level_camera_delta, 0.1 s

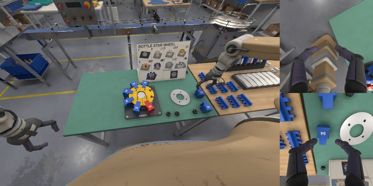R 450 519 417, -1 100 0, -100 -1 -7, 49, tips 0 -33 146, 0 32 146. L -412 467 84, 0 100 0, 29 0 96, 47, tips 0 32 146, 0 -32 146. Base. Head -17 54. Camera 620, 0 81 58, 100 0 0

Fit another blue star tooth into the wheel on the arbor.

R512510495500504499500t500500500i500500500 L500500500500500500501t500500500 B500500500 E501500
